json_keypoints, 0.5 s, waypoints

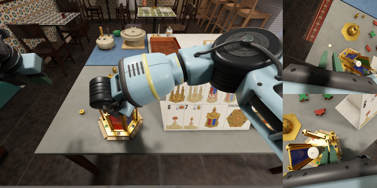R 465 59 135, 36 -21 -91, -50 -87 0, 3. L 478 335 287, 42 7 -90, 19 -98 1, 16. Base. Head 0 47. Camera 172 0 556, 68 0 -73, 0 -100 0
{"right": {"points": [421.1, 84.0, 244.2, 470.5, 68.9, 135.3, 458.8, 48.6, 135.3]}, "left": {"points": [427.7, 326.4, 395.1, 481.9, 317.2, 286.9, 474.9, 352.8, 286.4]}, "base": [0.0, 0.0, 0.000], "head": [-0.001, 0.822]}

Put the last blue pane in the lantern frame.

{"right": {"points": [421.4, 84.1, 244.1, 474.7, 75.7, 135.2, 455.2, 42.0, 135.2]}, "left": {"points": [428.1, 326.5, 394.8, 482.3, 317.3, 286.5, 475.2, 353.0, 286.1]}, "base": [0.0, -0.2, 0.000]}
